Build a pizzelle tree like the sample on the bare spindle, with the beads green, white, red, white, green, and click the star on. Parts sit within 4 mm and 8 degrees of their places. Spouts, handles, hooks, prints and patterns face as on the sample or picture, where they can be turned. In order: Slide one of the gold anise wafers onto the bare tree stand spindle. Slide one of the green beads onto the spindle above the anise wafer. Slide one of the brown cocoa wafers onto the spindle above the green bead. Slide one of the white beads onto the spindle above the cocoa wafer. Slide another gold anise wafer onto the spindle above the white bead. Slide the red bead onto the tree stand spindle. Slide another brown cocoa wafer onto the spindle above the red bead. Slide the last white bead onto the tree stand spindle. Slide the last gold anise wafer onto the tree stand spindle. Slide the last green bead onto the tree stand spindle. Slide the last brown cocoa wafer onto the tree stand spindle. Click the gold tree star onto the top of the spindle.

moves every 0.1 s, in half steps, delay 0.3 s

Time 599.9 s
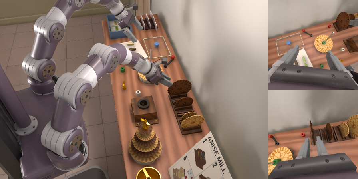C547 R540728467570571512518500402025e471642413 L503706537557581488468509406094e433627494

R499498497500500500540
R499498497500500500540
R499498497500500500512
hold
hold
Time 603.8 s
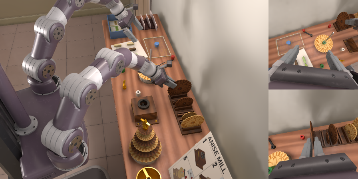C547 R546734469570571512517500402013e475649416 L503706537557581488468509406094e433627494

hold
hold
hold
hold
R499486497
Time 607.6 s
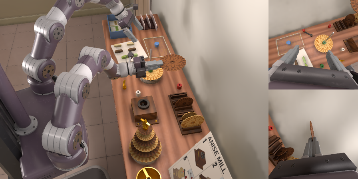C547 R530703474599491513490401509004e459654425 L503706537557581488468509406094e433627494

R490482509472494477500
R490482509472494477500
R490482509473494475500
R492484512473494475500
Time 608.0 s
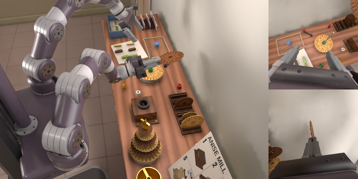C547 R528699477595478520473409530004e460656426 L503706537557581488468509406094e433627494

R492484512473494475500
R493482514473494475500
R495482515473494475500
R495482515473494475500
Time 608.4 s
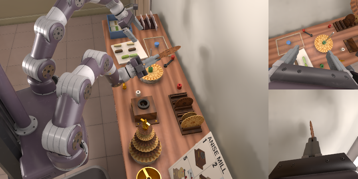C547 R526696480589467531456423546004e461658426 L503706537557581488468509406094e433627494

R495484515473494475500
R497484516473496475500
R498484518473496474500
R498486518473494474500
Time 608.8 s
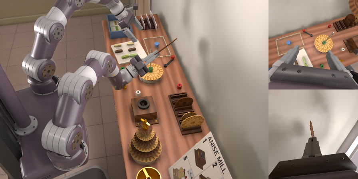C547 R525693484581459542441444558004e464658425 L503706537557581488468509406094e433627494

R498488516475494474500
R498488516475494474500
R498490516473494474500
R497494514474494472500
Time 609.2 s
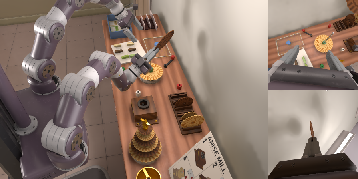C547 R524690488571454554431470565004e468658423 L503706537557581488468509406094e433627494

R498496512476494472500
R498496512476496472500
R497498514476496472500
R496500511476494472500
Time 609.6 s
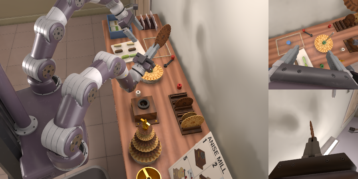C547 R524688492559453566424497566004e472657421 L503706537557581488468509406094e433627494

R497502509476494472500
R497504509478494471500
R495506509478492471500
R495508507478494471500
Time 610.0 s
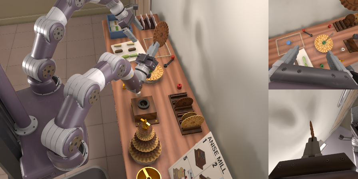C547 R524689496546455576425525561004e477657419 L503706537557581488468509406094e433627494

R495508507478494471500
R496510505478492471500
R496510505479492469500
R496512505479492469500
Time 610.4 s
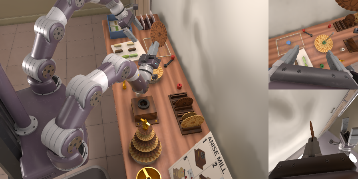C547 R523690498533460585430551551004e481656416 L503706537557581488468509406094e433627494

R496514505481492470500
R497514503481492470500
R495514502482492468500
R496514501482492468500
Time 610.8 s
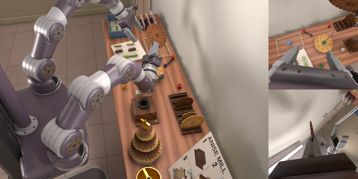C547 R522693500520468593442573537004e484656414 L503706537557581488468509406094e433627494

R494518500484490469500
R494518500484490469500
R496520499484490469500
R496520499484488469500
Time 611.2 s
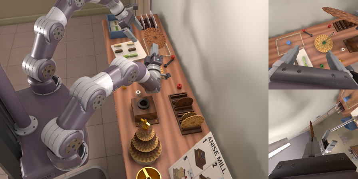C547 R522697501508479597460589523004e487656412 L503706537557581488468509406094e433627494

R494522498486488467500
R496520499488488468500
R497516497490490475500
R497510497493494485500
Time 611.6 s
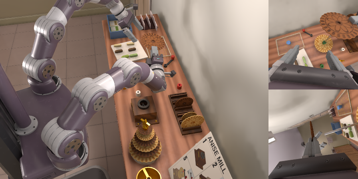C547 R521702502496491599481598509004e490657410 L503706537557581488468509406094e433627494

R497502497496498492500
hold
hold
hold
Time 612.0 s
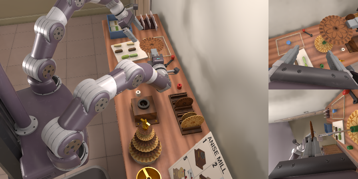C547 R521706502488500599499600500004e492658409 L503706537557581488468509406094e433627494

R499512496
R498524495500500500504
R498518495
R499506496
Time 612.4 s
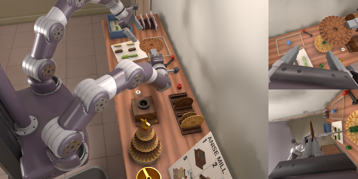C547 R520706502488500599500600500004e492657409 L503706537557581488468509406094e433627494

R499504496
R499506497
R499504497
hold
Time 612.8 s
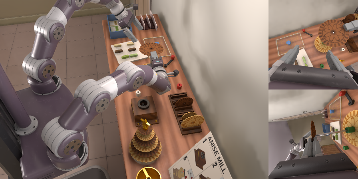C547 R520710502488501599500600499006e492660410 L503706537557581488468509406094e433627494

hold
R499498497502500501517
hold
R499498497500500500500
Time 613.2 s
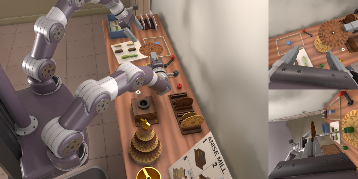C547 R520711502488501599500600499006e492661410 L503706537557581488468509406094e433627494

hold
R499498497
R499506497492500499500
R497514497484500498500
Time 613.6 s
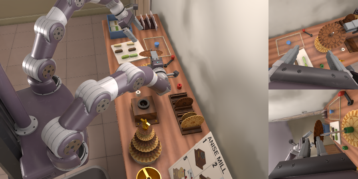C547 R520712502488500599500600500023e493662410 L503706537557581488468509406094e433627494

R497522497475500498500
R497530497470500496500
R497532497468500495500
R497534497465500496500
